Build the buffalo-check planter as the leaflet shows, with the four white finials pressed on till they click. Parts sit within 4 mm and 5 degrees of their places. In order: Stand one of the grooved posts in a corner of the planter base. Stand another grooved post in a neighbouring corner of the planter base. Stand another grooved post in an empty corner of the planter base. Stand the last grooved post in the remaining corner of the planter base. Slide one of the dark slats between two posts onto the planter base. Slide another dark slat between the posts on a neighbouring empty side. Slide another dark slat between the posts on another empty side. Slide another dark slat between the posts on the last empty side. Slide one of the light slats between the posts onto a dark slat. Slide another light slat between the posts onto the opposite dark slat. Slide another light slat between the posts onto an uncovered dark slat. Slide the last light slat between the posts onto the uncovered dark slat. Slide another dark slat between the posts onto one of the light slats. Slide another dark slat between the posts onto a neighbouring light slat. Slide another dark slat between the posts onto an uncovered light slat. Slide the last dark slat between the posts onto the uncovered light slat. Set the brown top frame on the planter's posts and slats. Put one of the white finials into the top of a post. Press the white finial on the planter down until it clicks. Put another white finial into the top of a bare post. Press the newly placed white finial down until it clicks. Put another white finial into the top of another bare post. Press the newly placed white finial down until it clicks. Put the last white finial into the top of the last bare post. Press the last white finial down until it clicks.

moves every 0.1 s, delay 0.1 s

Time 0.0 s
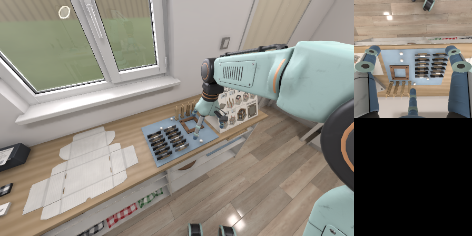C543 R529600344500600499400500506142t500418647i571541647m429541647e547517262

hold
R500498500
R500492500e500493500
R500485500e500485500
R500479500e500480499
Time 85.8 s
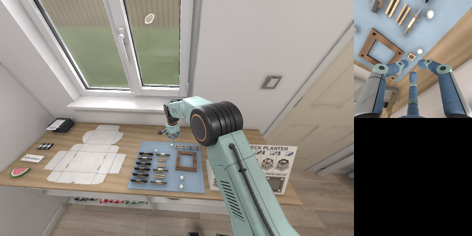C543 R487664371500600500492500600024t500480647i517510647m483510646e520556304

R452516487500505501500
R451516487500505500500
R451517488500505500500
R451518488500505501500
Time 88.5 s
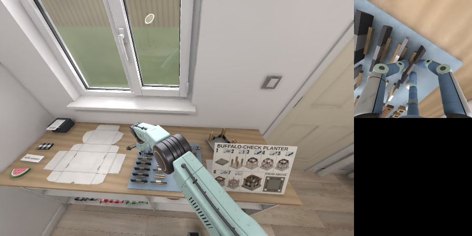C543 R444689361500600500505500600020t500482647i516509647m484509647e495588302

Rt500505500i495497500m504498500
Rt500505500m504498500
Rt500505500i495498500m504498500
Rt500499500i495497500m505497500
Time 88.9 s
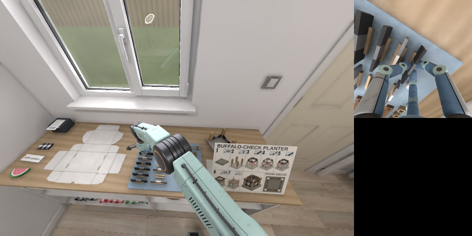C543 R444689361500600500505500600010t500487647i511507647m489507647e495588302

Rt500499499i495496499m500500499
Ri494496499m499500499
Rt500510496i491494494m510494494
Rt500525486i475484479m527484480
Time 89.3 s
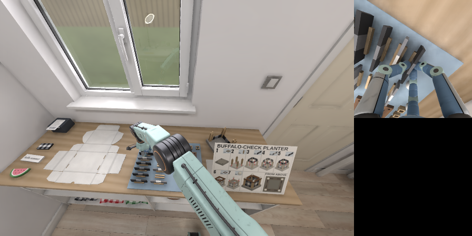C543 R444689361500600500505500600007t500485647i506505647m490506646e495588302

Rt500536474i464478459m538477461
Rt500538470i462476453m539476455
Rm538477456
Rt500536471
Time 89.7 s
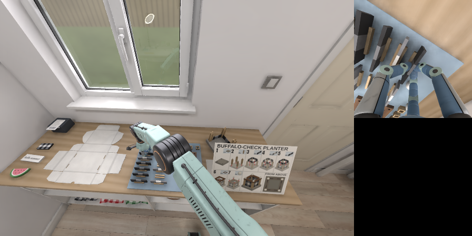C543 R444689361500600500505500600000t500489646i504504645m495505644e495588302

R500500500
hold
R500494500
R500483500
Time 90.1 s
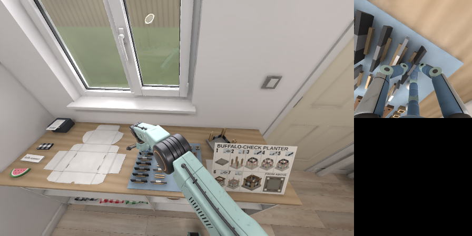C543 R444689361500600500505500600000t500489646i505504645m495505644e495587302

R505471501500502500500
R513460501500505500500
R525457503500509500500
R536463504500512500500
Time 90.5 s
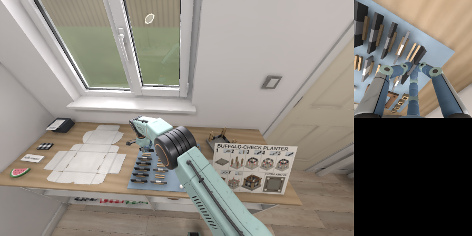C543 R450673362500600500513500599000t500489646i505505645m495505644e500572301

R544470505500514500500
R549476506499514500500
R550481506499514500500
R552484506500515499500
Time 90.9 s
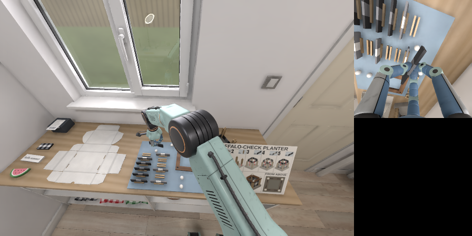C543 R470662364499600500533500594000t500489646i505505645m495505644e512557301

R553486506500515499500
R553489506499514499500
R554491507499514499500
R555492507500514499500
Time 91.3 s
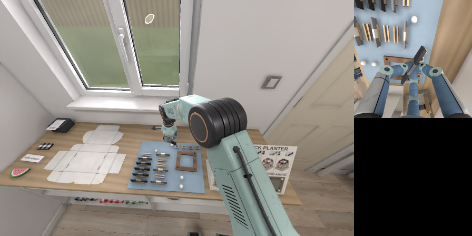C543 R493657367500600500553500585000t500489646i505505645m495505644e525548300

R555493506500515500500
R554494506500514500500
R553496506500514499500
R554497507500515499500
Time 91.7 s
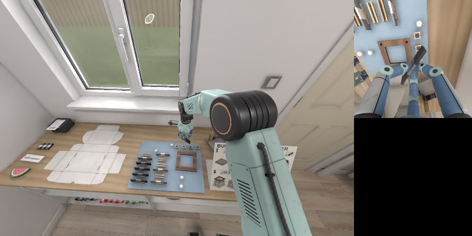C543 R517655369500600500570500571000t500489646i505505645m495505644e536543300

R554497506500514499500
R556497507500514499500
R555499507500514499500
R554501506500515500500
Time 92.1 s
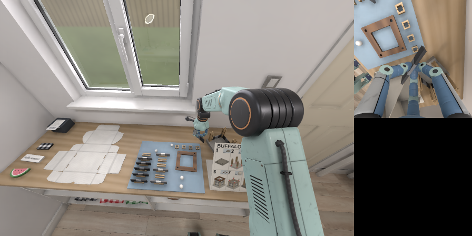C543 R540654372500600500584500555000t500489646i505505645m495505644e547542301

R554501506500515500500
R555502506500513499500
R548504505500510499500
R535505505
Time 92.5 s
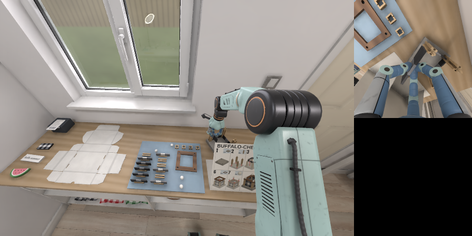C543 R563655375500600500593500538000t500489646i505505645m495505644e557544302

R521505503
hold
hold
hold
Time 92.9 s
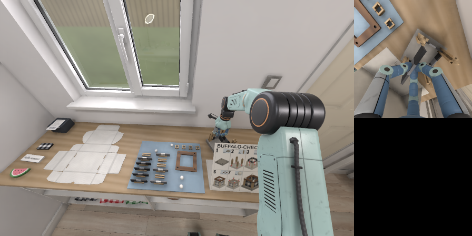C543 R568656375501600500593500537000t500489646i505505645m495505644e560546303

R500500500
hold
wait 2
R500506500500501500500
R501512500499502501500
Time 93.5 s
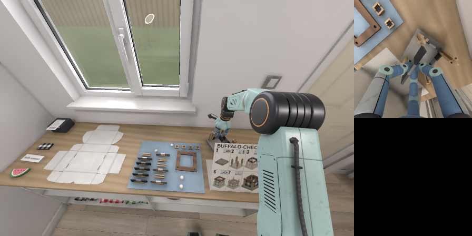C543 R568657376501600500593499537000t500489646i505505645m495505644e560546303

R501514500
R500513500
R500511500
R500510500
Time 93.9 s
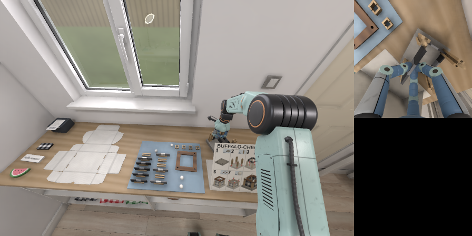C543 R568662375500600499594501535000t500489646i505505645m495505644e560549306

R500511500
R500513500
R500520500
R500528500
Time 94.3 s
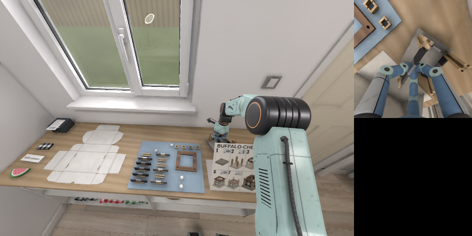C543 R569669375500600499594501535000t500489646i505505645m495505644e561553308

R500532500
R500531500
R500526500
R500519501
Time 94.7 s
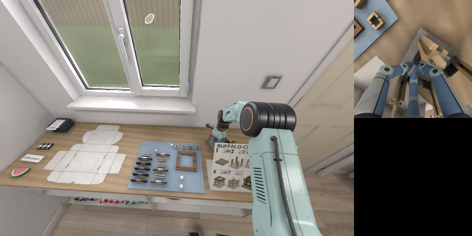C543 R568682375500600499594501535000t500489646i505505645m495505644e561560312

R500512500
R500508500
R500504500
hold
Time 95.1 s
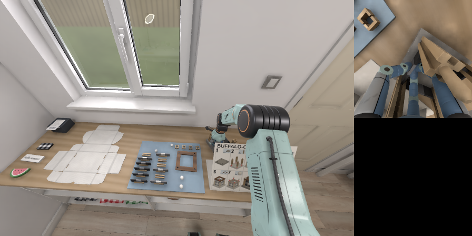C543 R568685376500600499594500535000t500490646i505505645m495505644e561563313

hold
Rt500520488i477485481m522486482
Rt500500501i499500500m501500500
Rt500498500i502501500m498501500
Rt500496500i503502500m497502500
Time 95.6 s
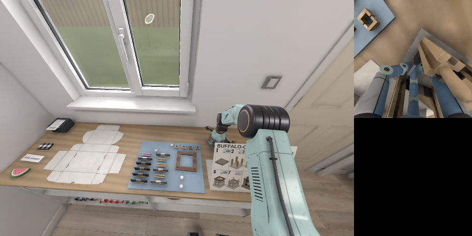C543 R568685376500600499594500535003t500488647i506506646m494506645e561563313

Rt500492499i509504499m493503500
Rt500491499i509504500m492503501
Rt500495500m492503501
Rt500499501i505501501
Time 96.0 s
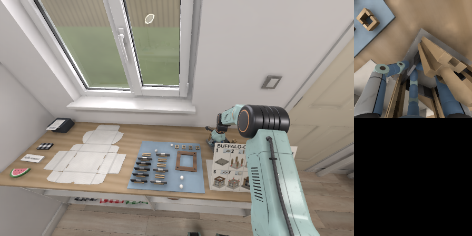C543 R568686376500600499594501535019t500479646i514509646m487509645e561563313

Rm497501501
Rm498500501
Rt500501500
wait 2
R500489500
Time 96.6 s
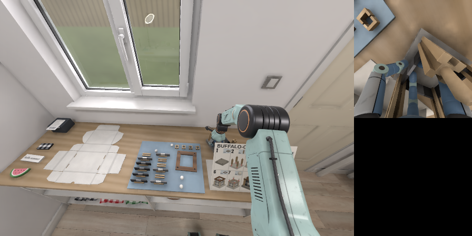C543 R568686375500600499594501535023t500480647i517510647m483510647e561563313

R500475500
R500460500
R499451499
R497450499500499500500
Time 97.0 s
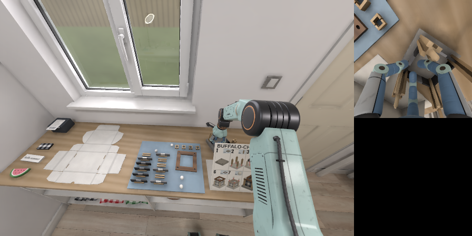C543 R568670375500600499594500535023t500480647i517510647m483510647e561553308

R492455498500497500500
R477467496500492500500
R462479494500486500500
R451491492499483500500
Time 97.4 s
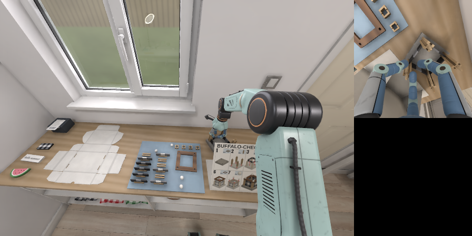C543 R559655374500600500589500546023t500480647i517510647m483510647e555543302

R447500491499481500500
R446506491500481500500
R447509492500481501500
R446512491500481501500
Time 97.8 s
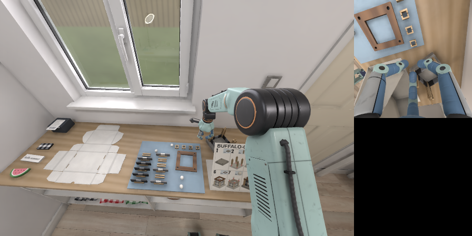C543 R536657370500600500572500570023t500480647i517510647m483510647e545542301

R448514491500481501500
R448515491500481500500
R448516491500481500500
R448517492500481501500
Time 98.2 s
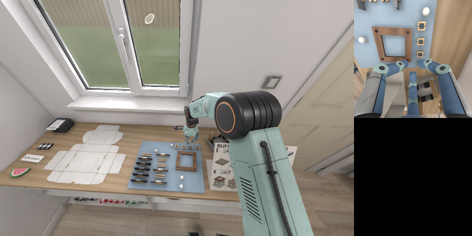C543 R513663366501600500549500587023t500480647i517510647m483510647e534546301

R448518492500481501500
R449520491500481500500
R450521491501481500500
R451521491500481501500
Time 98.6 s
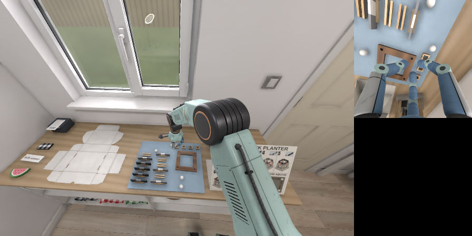C543 R491672362501600500522500597023t500480647i517510647m483510647e522553303

R453521492500483501500
R462520494500489501500
R475516496
R487508498
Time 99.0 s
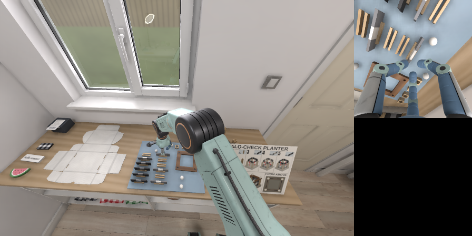C543 R475680359500600500505500600023t500480647i517510647m483510647e512561304

R496502500501500500500
R500500500
hold
hold
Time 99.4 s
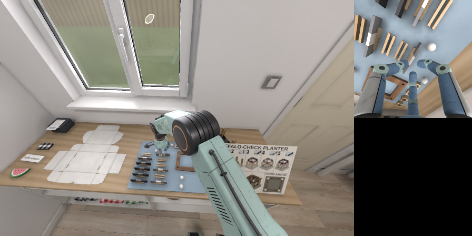C543 R474680359500600500505500600023t500480647i517510647m483510647e511562303

hold
R500505500
R500510500
R500515500
R500516499
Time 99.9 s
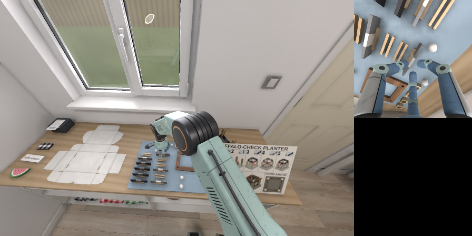C543 R474684359500600500505500600023t500480647i517510647m483510647e511564304

R500515499
R500512499
R500507500
hold
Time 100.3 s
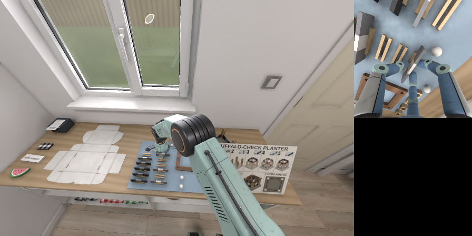C543 R474689359500600500505500600023t500480647i517510647m483510647e510568305

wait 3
Rt500505500i496498500m504498500
hold
Rt500505500i495498500m504497500
Rt500505500i495497500m505497500
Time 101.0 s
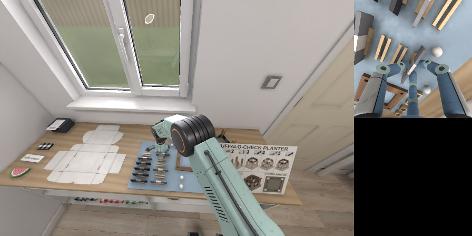C543 R474689359500600500505500600016t500484647i514508647m486508647e510568306

Rt500505500i495497500
Rt500505500i495497500m505497500
Rt500500499i495497499m500500499
Ri494496499m500500499
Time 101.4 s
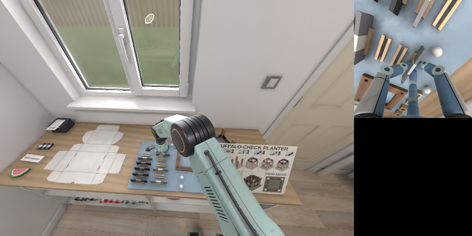C543 R474689359500600500505500600008t500488648i510507648m490507647e510568306

hold
Rt500518491i483489488m519488488
Rt500531481i469480469m534480471
Rt500539470i462476452m540476455
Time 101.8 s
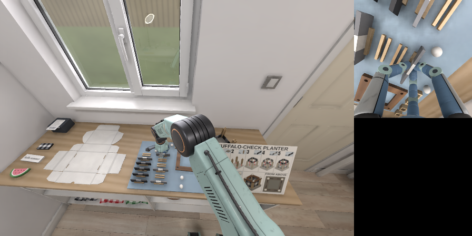C543 R474689359500600500505500600002t500488646i504505646m493505645e510568306

hold
Rm537477457
hold
hold
R501489500
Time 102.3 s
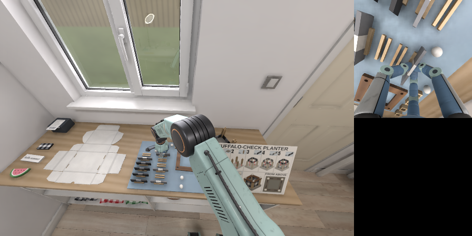C543 R474689359500600500505500600000t500490646i504505646m495505644e510568306

R504478501500501500500
R514469503500504500500
R526464506500508500500
R537466508499512500500
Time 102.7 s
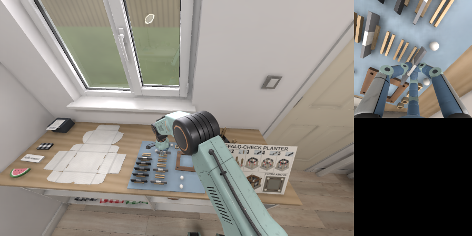C543 R478679360500600501509499600000t500490646i504505646m495505644e515558303

R543472509499514500500
R547476510500514500500
R548479511500514500500
R550481511499515500500
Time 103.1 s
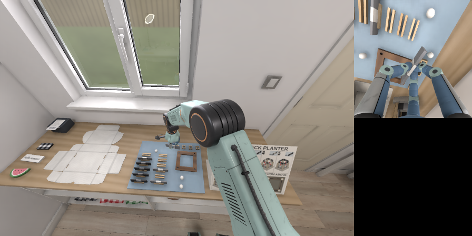C543 R497667364500600500529500596000t500490646i504505646m495505644e527549302

R550484511499514499500
R551485512500514499500
R551486512500514499500
R550488511500515499500
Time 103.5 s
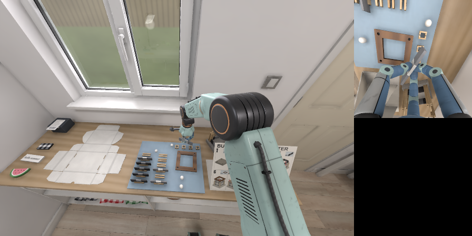C543 R518660369500600500549500587000t500490646i504505646m495505644e538545302

R551488511500515500500
R552490511500514500500
R553491512500514499500
R552492512500514499500
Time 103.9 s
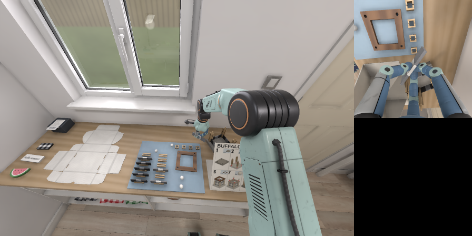C543 R541655374500600500567500574000t500490646i504505646m495505644e548544302

R552493511500514499500
R552494511500514499500
R553495511500515500500
R552496512500515500500
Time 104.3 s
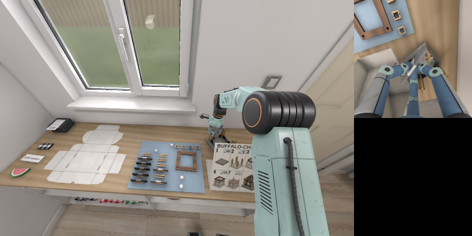C543 R563652379500600499581500559000t500490646i504505646m495505644e559547304

R552498512500514499500
R551501511500513499500
R549505510500512499500
R538510508500507500500
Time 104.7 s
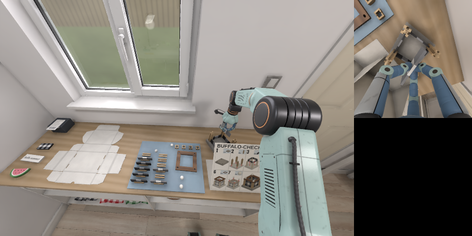C543 R586652383500600499591500540000t500490646i504505646m495505644e569554307

R524512506
R510508503
R503502501501500499500
hold
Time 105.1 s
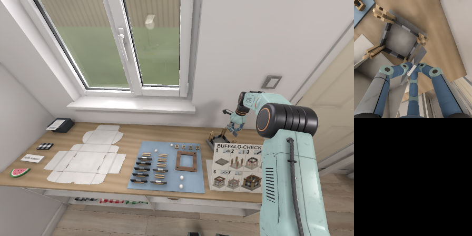C543 R595656386500600499593501537000t500490646i504505646m495505644e573559309

hold
hold
hold
hold
R499507500501500500500
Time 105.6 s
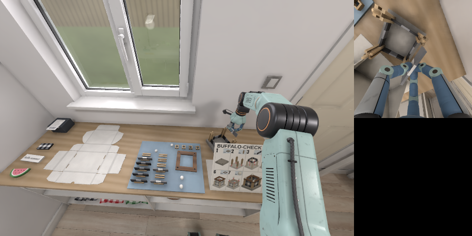C543 R595656386500600500593500537000t500490646i504505646m495505644e573559309

R499514500502499501500
R499516501
R500513501
R500511500
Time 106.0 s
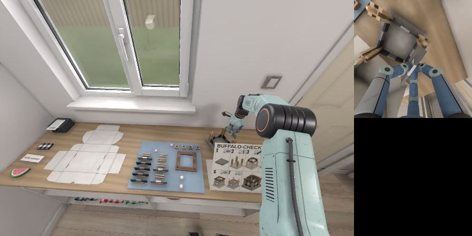C543 R594662386500600501593500537000t500490646i504505646m495505644e573561310

R500509500
R500511500
R500513500
R500519500
